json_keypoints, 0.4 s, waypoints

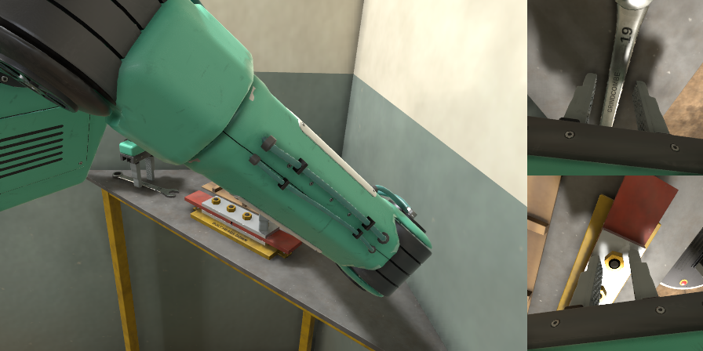R 521 -72 911, 0 0 -100, -82 -57 0, 29. L 506 343 872, 0 0 -100, -98 -20 0, 40. Base. Camera -83 -532 1403, 71 55 -45, 63 -78 4
{"right": {"points": [521.4, -71.8, 1031.5, 541.5, -58.3, 911.4, 501.2, -86.5, 911.6]}, "left": {"points": [507.0, 342.7, 991.6, 476.9, 336.6, 871.7, 536.0, 348.9, 871.5]}, "base": [0.0, 0.0, 0.000]}

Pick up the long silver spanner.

{"right": {"points": [521.4, -71.8, 1031.6, 521.7, -47.3, 911.6, 521.0, -96.5, 911.7]}, "left": {"points": [506.7, 343.3, 984.4, 496.2, 340.9, 864.4, 516.1, 345.3, 864.4]}, "base": [0.0, -0.1, 0.000]}
